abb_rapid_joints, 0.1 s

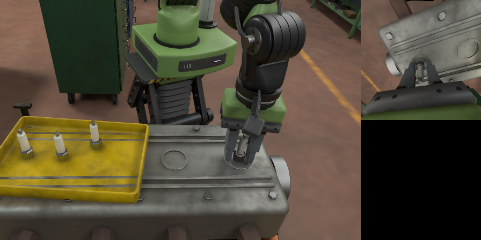R joints 12 56 -10 59 -19 64 -149, 537 -125 19, 0 0 -100, -51 -86 0, 30. Torso joints 332. Camera 818 -421 398, -67 39 -63, 45 89 7
MoveAbsJ [11.6,55.8,-10.4,59.4,-19.4,63.9,-149.2], vmax, fine, tool0;
g_MoveTo 29.6;
Set_torso [332.4];

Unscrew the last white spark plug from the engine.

MoveAbsJ [11.6,55.8,-9.8,59.6,-18.2,63.7,-147.3], vmax, fine, tool0;
